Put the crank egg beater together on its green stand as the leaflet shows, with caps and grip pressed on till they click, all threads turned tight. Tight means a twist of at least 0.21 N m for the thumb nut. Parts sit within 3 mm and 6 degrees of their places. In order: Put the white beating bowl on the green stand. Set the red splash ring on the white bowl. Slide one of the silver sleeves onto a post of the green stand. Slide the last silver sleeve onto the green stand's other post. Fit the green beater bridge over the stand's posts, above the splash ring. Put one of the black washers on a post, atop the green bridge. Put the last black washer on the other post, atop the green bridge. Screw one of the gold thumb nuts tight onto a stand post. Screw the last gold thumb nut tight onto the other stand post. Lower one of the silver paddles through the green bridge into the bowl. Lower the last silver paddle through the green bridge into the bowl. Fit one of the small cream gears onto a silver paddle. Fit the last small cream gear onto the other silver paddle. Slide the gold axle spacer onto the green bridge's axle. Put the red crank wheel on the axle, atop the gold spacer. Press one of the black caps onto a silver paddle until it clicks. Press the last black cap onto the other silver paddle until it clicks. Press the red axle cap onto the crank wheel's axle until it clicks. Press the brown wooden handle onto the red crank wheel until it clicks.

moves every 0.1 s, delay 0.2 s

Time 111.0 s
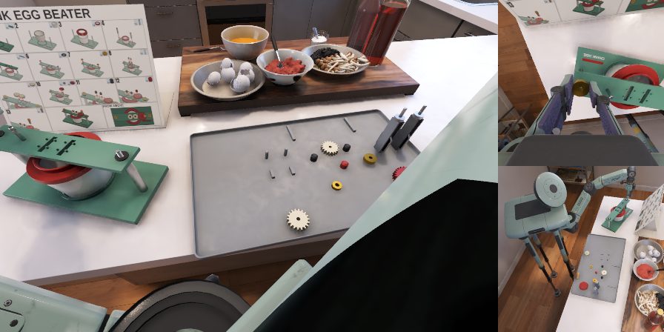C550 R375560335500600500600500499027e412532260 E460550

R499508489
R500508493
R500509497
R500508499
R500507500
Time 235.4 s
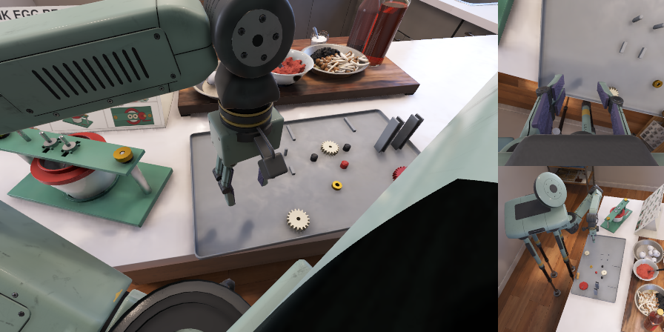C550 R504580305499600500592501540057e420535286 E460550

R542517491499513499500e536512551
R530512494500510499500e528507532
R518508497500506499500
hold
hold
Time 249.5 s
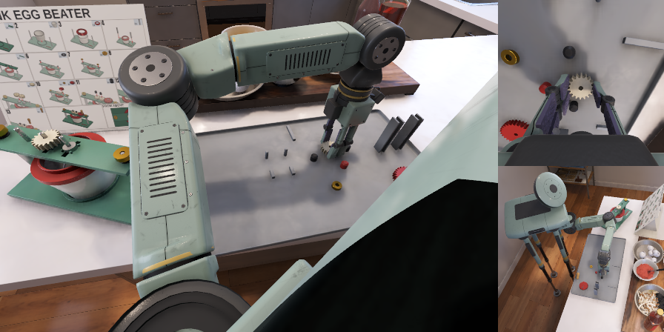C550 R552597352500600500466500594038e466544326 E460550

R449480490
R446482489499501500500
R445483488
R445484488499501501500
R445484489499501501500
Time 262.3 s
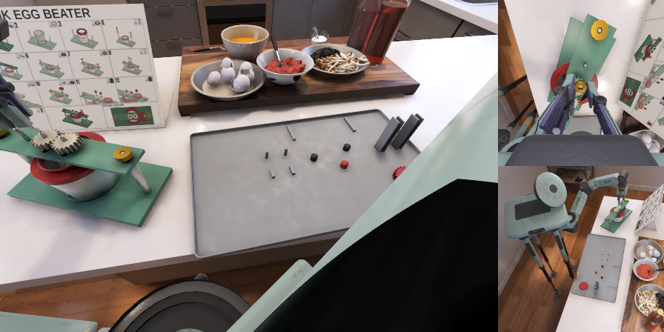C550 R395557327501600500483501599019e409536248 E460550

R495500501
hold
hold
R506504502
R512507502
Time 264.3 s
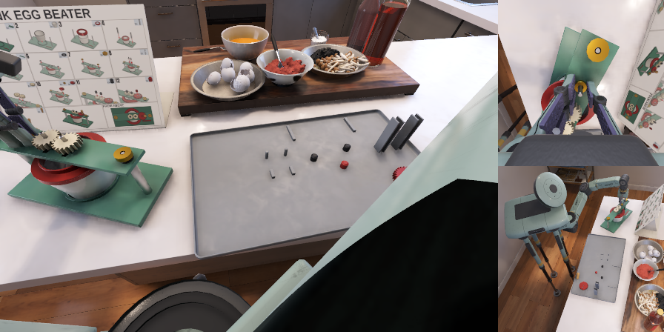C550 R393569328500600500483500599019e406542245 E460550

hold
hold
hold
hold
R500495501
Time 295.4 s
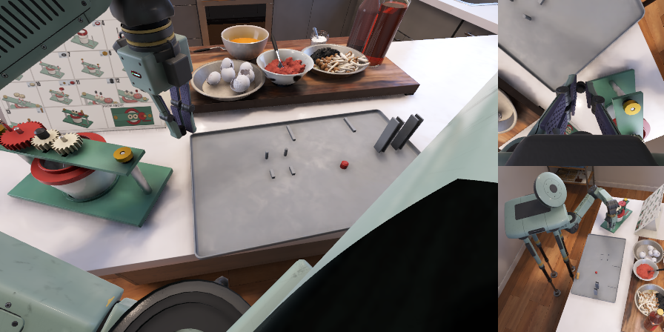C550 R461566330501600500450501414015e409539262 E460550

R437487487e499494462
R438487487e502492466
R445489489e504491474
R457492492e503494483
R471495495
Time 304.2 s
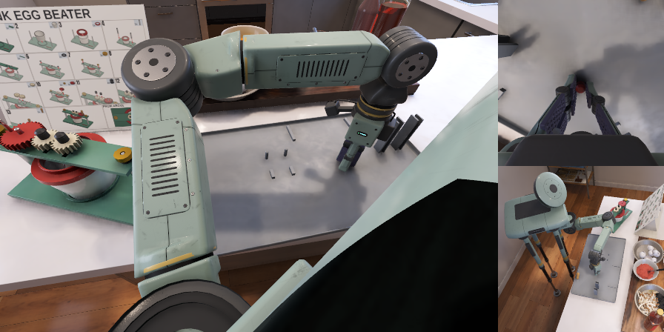C550 R559599338500600500450500414015e469543327 E460550

hold
hold
R497490500
R491480500
R473476499e476494490
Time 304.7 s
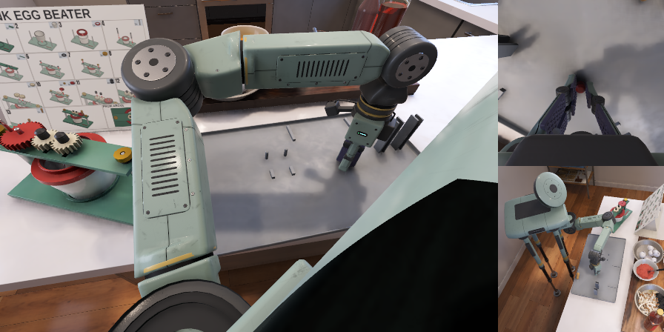C550 R558598338500600500450500414015e469543327 E460550

R455478497e459497485
R442481497e448499479
R438483496e447500474
R436484496e448504471
R436483496e450506468
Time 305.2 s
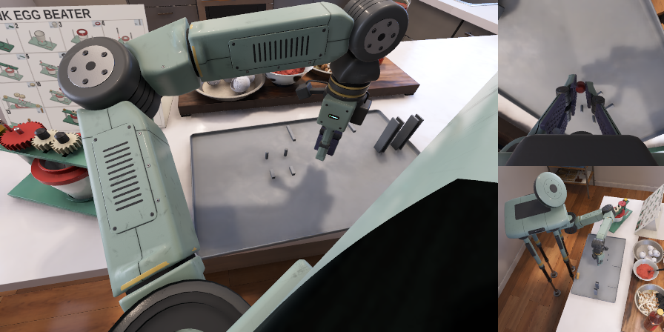C550 R535586336501600501450501413015e448541317 E460550

R436483497e454507466
R436483497e457508464
R436483496e460498455
R437484496e464496452
R435483496e469490446
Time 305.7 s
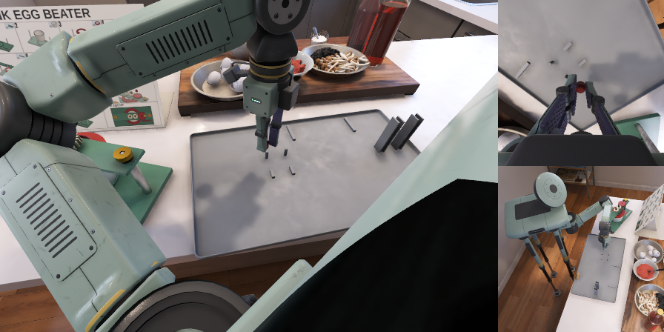C550 R502577334501600500450501414015e424544298 E460550

R436483497e474494449
R436483497e480490447
R437484496e484495453
R436483496e489491453
R437483497e493493460
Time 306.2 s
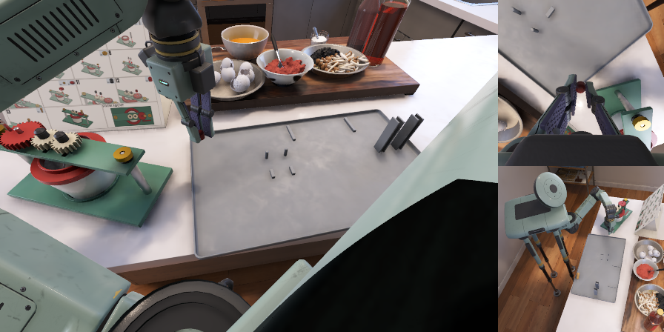C550 R469568332501600500450501413015e411540270 E460550

R437483497e496494465
R436484497e499492468
R436484497e499494475
R437484497e502492480
R436487497e504490483
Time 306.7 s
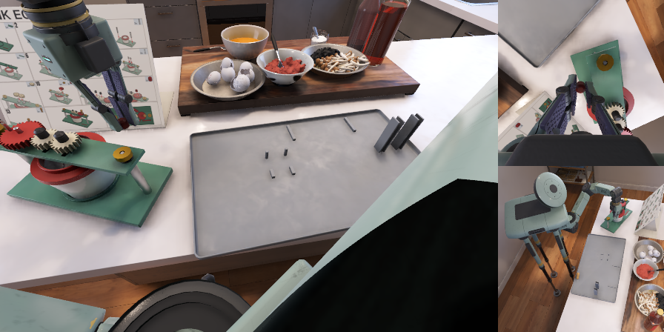C550 R435560329501600500450500414015e409537252 E460550

R435490497
R438494497
R442497498e500500499
R455499498e501498500
R470499499e502497501
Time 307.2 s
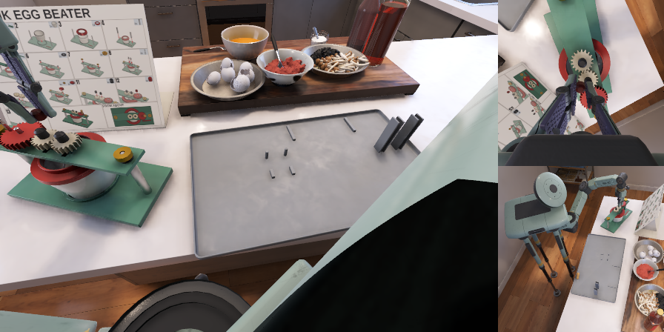C550 R403555327502600500450501414015e409535247 E460550

R485500500
hold
hold
R500501501
hold
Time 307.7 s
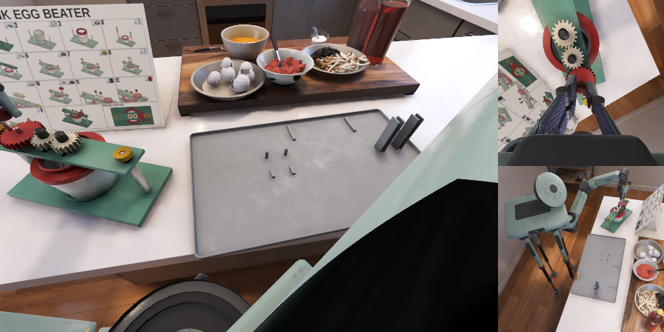C550 R395554326500600500450500414014e410534247 E460550

hold
R497505502499500500500
R495510503
R495513503499500500500
R497511501
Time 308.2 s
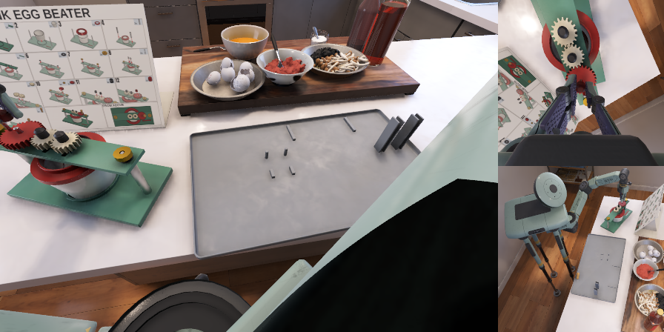C550 R393556327500600499450499413014e409535248 E460550

R499508500
R500507500500500501500
R500508500
R500509500
R499509500
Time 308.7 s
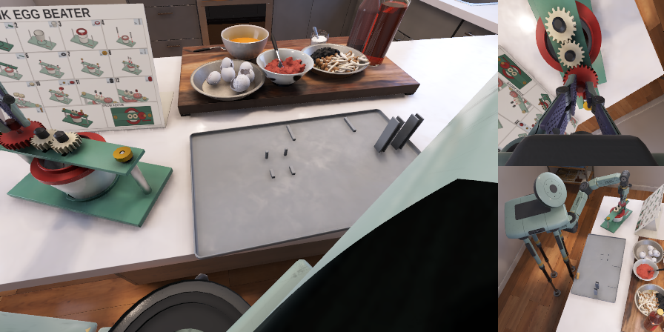C550 R393561327499600498450498414014e408537247 E460550

R500507500
R500507501
R500509501
hold
hold
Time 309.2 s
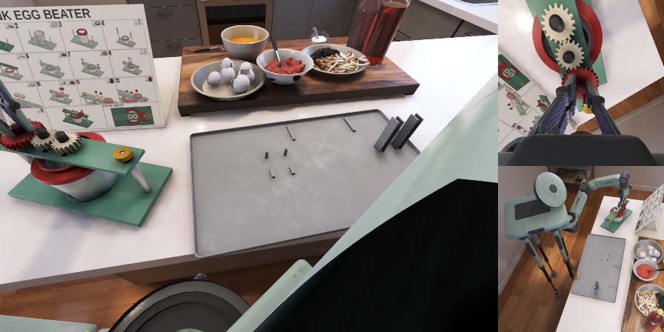C550 R393563327499600499450498414014e407538247 E460550

R499505501
R499501501
R500499501
R500498501
hold
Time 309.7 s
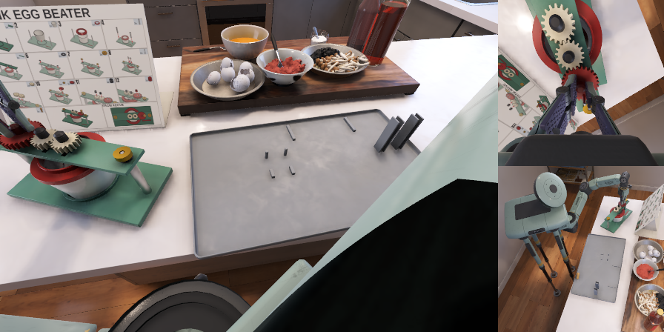C550 R393563327499600498450498414014e408538247 E460550

hold
R500499501
R500500501500500500512
hold
hold
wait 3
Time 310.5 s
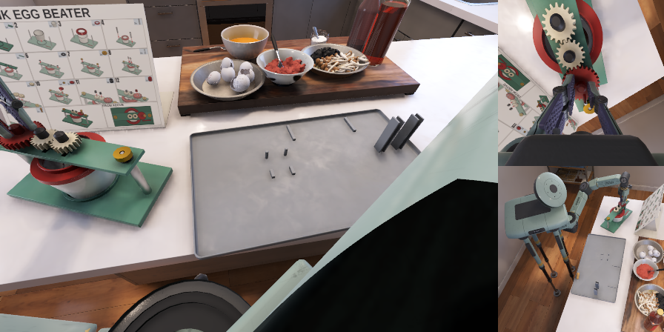C550 R393563327499600498450498414027e408538247 E460550

R500499500
R500490500
R502481500500502500512
R513478498500511500500
R525482497500521499500e505489497
R534490496500528499500e503493493
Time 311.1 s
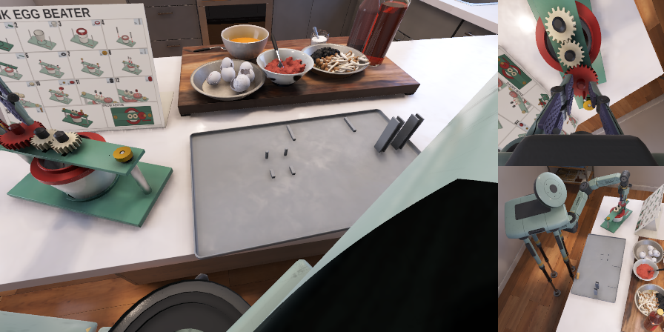C550 R393558327500600498447498415028e409535248 E460550

R537498495500531499500e500499493
R539503495500533499500e498504495
R540503495500535499500e498504497
R541503495500535499500e498504500
R540503495499533499500e497505503
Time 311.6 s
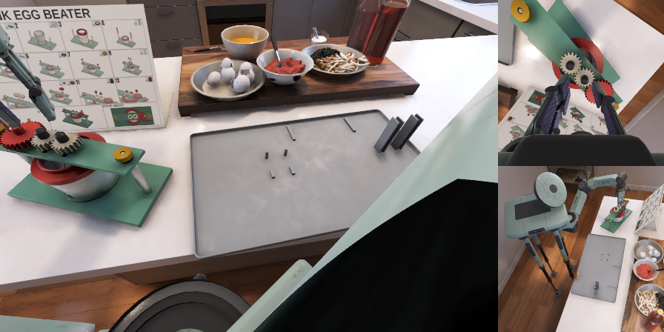C550 R412555325499600499411499454039e410534245 E460550

R540504495499533499500e497506506
R540505496500533499500e498505506
R539507496500533499500e502497501
R540508495499534498500e501497504
R540508495499533498500
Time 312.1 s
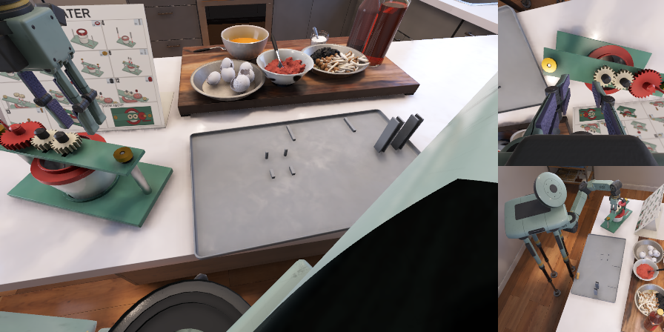C550 R433557323499600499401499514039e409535247 E460550

R540508495500534499500
R539508495500533499500e500504515
R539508495500533499500e503497512
R540508496500533499500e502500518
R541508496500534499500e501506526
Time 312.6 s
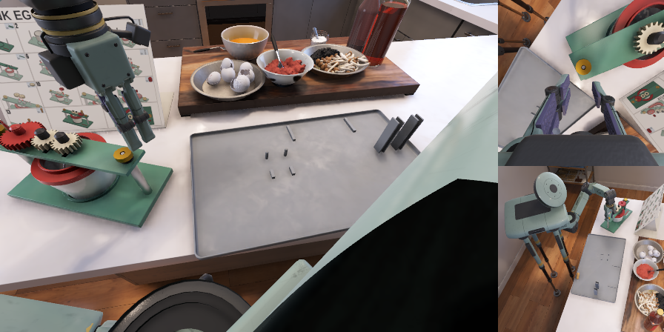C550 R454561320499600499427500568039e409536253 E460550

R540508495499534499500
R537508495499531499500
R523505497500519499500
R509502499500507499500
hold
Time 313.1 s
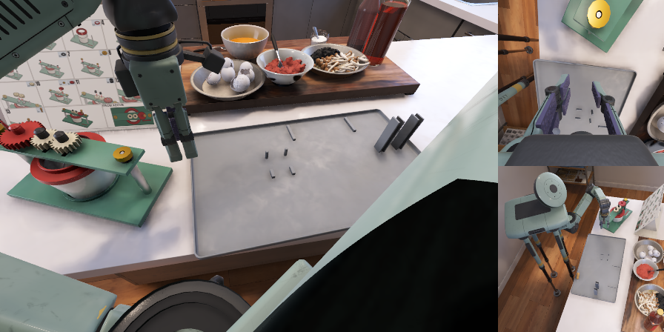C550 R474565318499600499476501597039e410539267 E460550

hold
R516503499500513499500
R532506496500527499500
R540508495500533500500
R540508495500533500500e515502537
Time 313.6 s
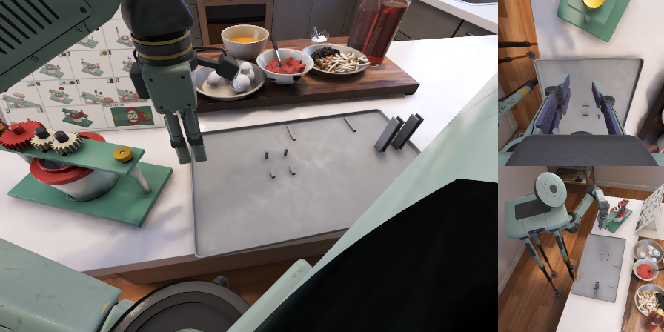C550 R480566318500600499492501600039e412541273 E460550

R539508495500533500500e517492528
R539508495500533499500e519492527
R540508495500534499500e523498534
R540508496500533499500
R540509496500534499500
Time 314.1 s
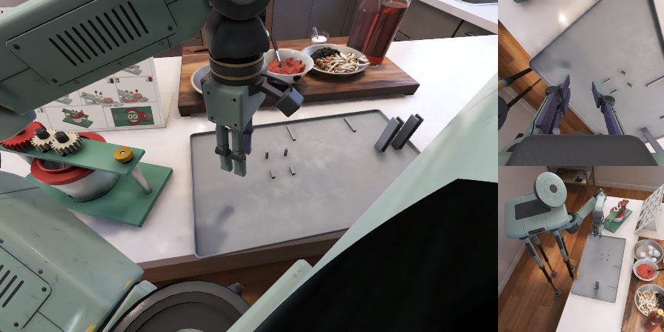C550 R500570315500600499550501587039e421539291 E460550

R540508495500534499500
R540508495500533499500
R540508495500533499500
R540508495500534499500
R540508495500534500500
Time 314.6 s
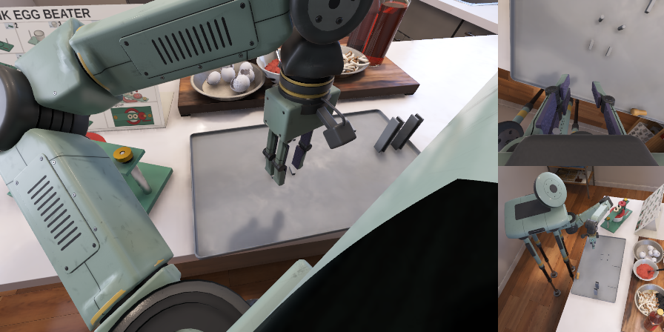C550 R521575313500600499591500542039e438542311 E460550

R540508495500533500500
R540509495500533499500e541506522
R539508495500533499500e536495513
R539508495500534499500e537495511
R540508495501533499500
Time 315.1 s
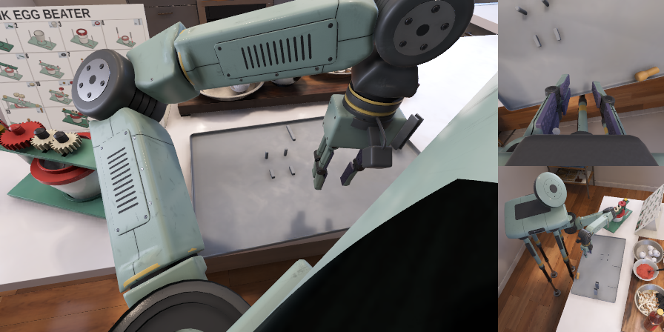C550 R543579311499600499598500481039e460544324 E460550

R540508495500533499500
R540508495500533499500
R538508496500532499500e538503506
R535507496501530499500e531494501
R529505497501525499500e526496500
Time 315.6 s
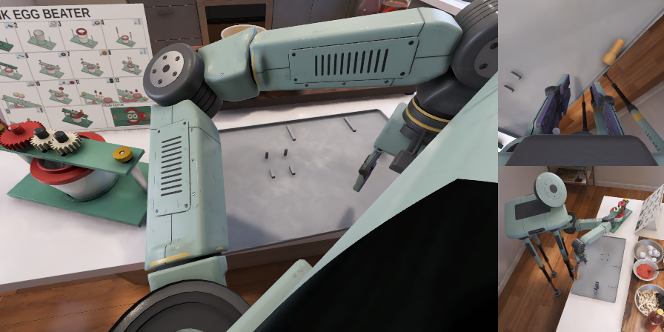C550 R564583308499600499570500428039e482547330 E460550

R524505497500520499500e523502501
R520505498500517499500e520507502
R512502499500510499500e512504501
hold
hold
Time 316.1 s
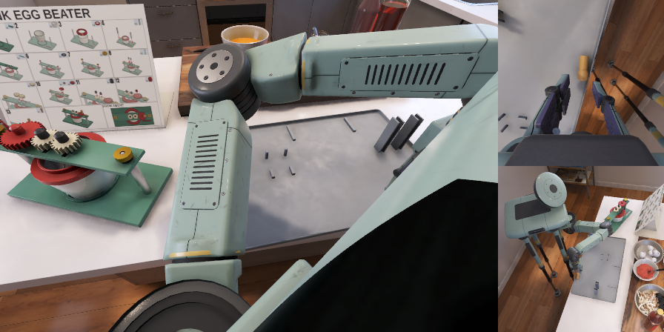C550 R577586307500600500536500407039e493547331 E460550

R500500500
R500501500
R499505500
R499511500
R499517499
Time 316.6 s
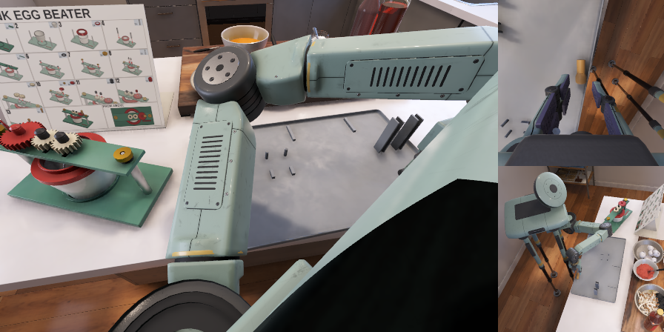C550 R578587307500600500535500406039e493548331 E460550

R499520499500501500500
R499517500
R499513500
R500507500
hold
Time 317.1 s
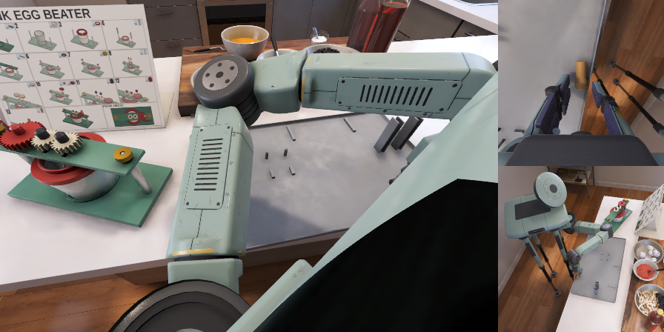C550 R577595307500600500535500406039e492552332 E460550

R500500500
R500500500500500500482
hold
hold
hold
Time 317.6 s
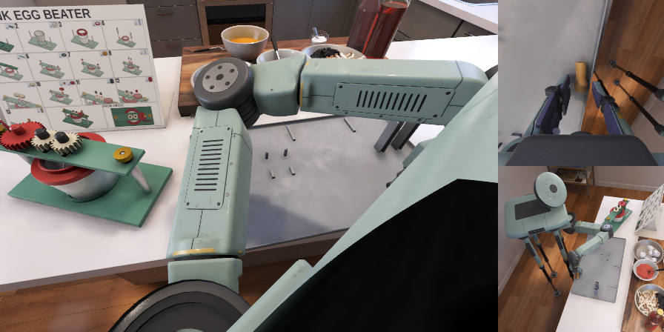C550 R577596307500600500535500406034e492552333 E460550

hold
hold
R499500504
R498500510
R498500515
R498500517
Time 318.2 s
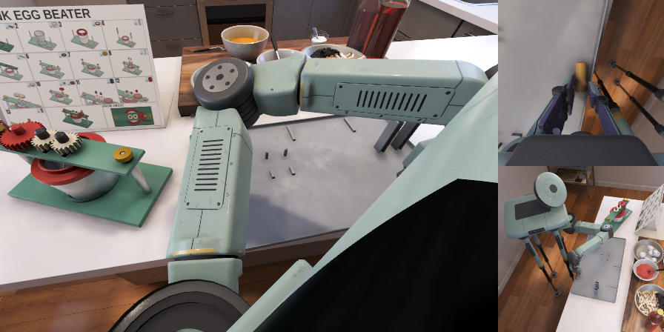C550 R577596308500600500535500406023e491553333 E460550

R498500512
R499500506
R500500502501500500508
R500500500
hold
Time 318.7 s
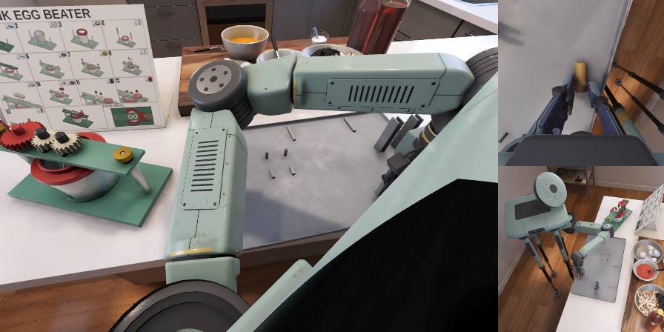C550 R576596314500600500535499406023e489553333 E460550

hold
hold
hold
R500501500500500498500
R499501500501500495500
R498502500503500491500
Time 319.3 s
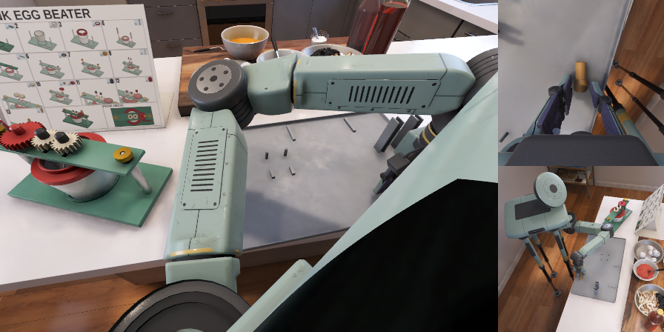C550 R576596313501600500535500406032e489553333 E460550

R497504499505500486500
R497504499505500485500
R497502499504500488500
R498501499503500493500
hold
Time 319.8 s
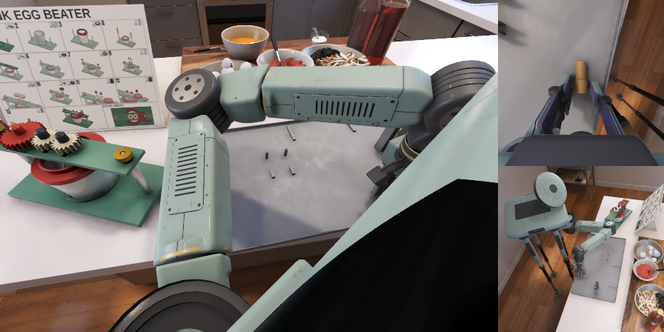C550 R575598313522597508535500406032e477558333 E460550

hold
hold
R500500500499500500468
hold
hold
hold
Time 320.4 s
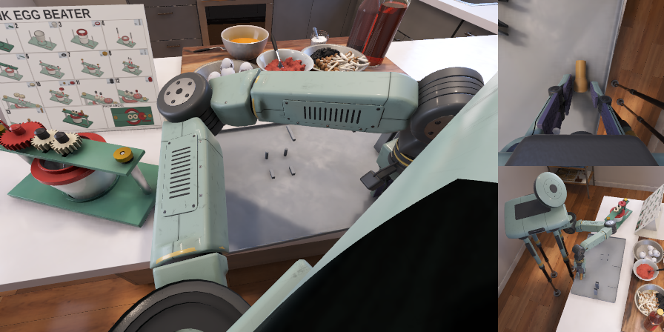C550 R574598313524597509535500406029e475559333 E460550

hold
hold
hold
hold
hold
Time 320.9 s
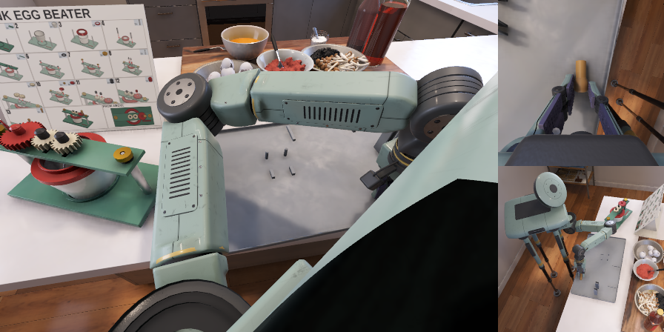C550 R574598313524597509535500406023e475559333 E460550

hold
Re497492498
Re494476493
Re491465489
Re491461486
Re492460484
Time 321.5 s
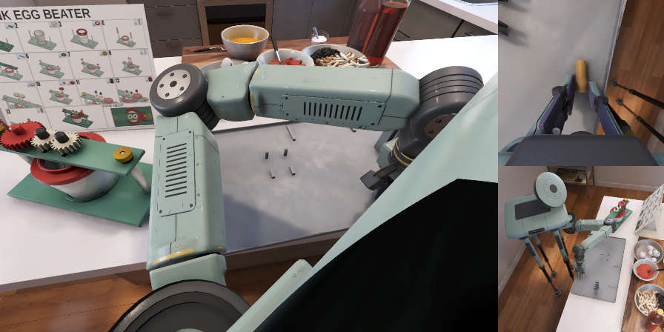C550 R575598313524597509535500406023e473551330 E460550

Re495460482
Re497461480
Re499464479
Re500468480
hold
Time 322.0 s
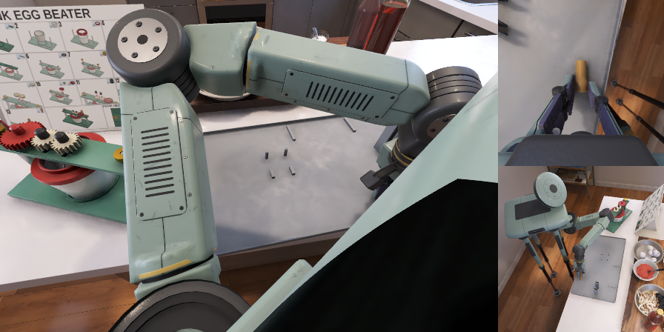C550 R575598313525597508535499406023e471530321 E460550

hold
hold
R499490500501499500500e499501501
R496480500501497500500e494508504
R480474502499490497500e474520505
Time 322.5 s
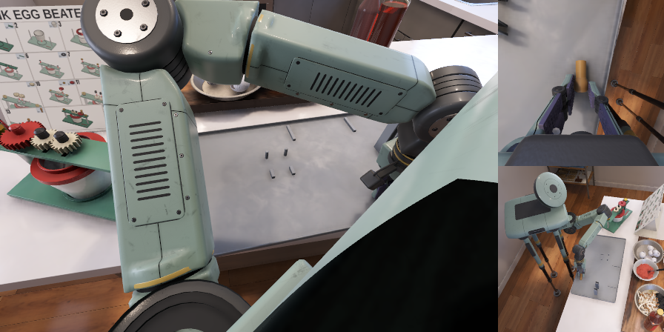C550 R574597313524597509535500406023e470526318 E460550

R461474504497481493500e450523497
R446477506496474490500e432518481
R439482506495471489500
R436485506494470488500
R436485506493470488500
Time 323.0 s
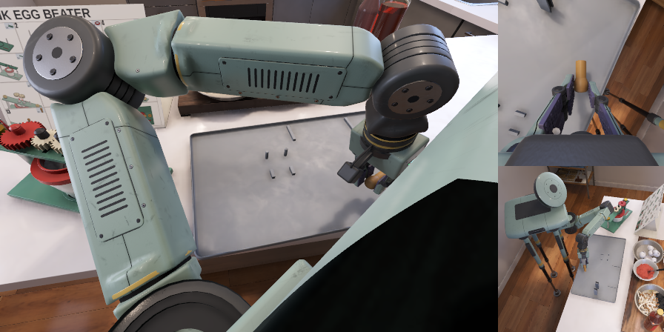C550 R554584315533593515564489424023e444535312 E460550

R436485505492470487500
R436485505491470486500
R435485506490471486500
R435485506489472486500
R438485506489473485500
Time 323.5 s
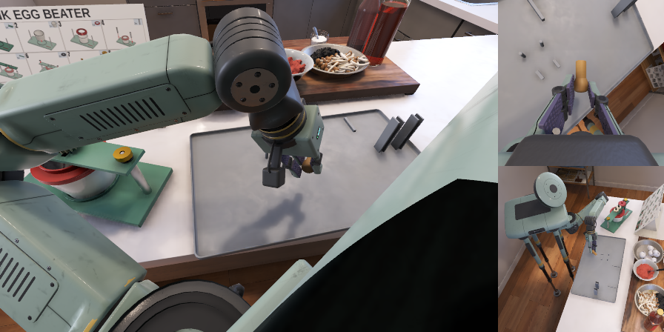C550 R520576317546586524587462470023e410553281 E460550

R436485506488472484500
R435485506487473483500e485535437
R436484506487474483500
R436484505486475483500
R436485505485475482500
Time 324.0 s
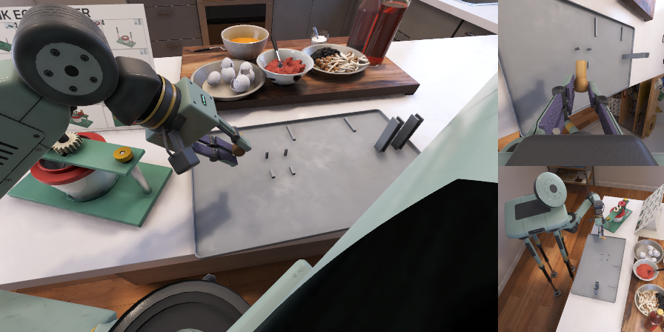C550 R487568320557576531574436521023e400573249 E460550

R435485506485476481500
R435484506484477481500e503504471
R435484506483478481500e503498475
R436485506483479481500
R436486506483479480500
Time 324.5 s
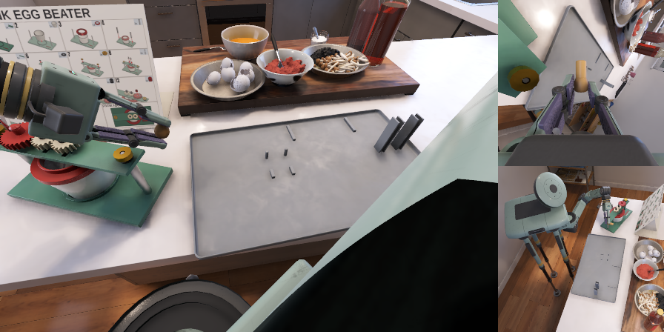C550 R454560322567564538532429563023e401580231 E460550

R436486506482480479500
R436485506481481479500
R435485507480482478500
R436487507480483479500
R437488507480484479500
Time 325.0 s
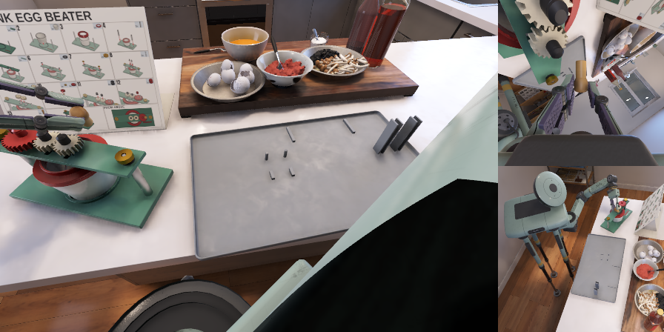C550 R420553324575550544482452586023e401575230 E460550

R438490506480485479500
R442491505481487480500
R456495505486490484500
R471498504490493489500
R485500502
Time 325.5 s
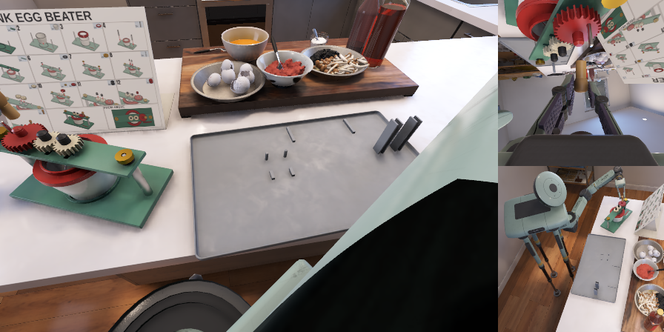C550 R390548326580536548451493587023e400566242 E460550

hold
R500500501499500500500
hold
hold
R497504500
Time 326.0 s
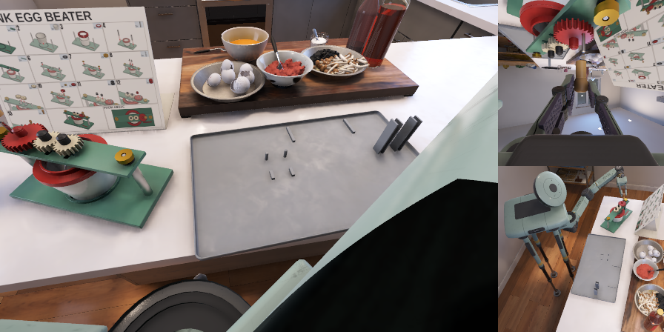C550 R386547327580535548449500586023e400564245 E460550

R494508501
R495509501
R498508500
R500508500
R500510500
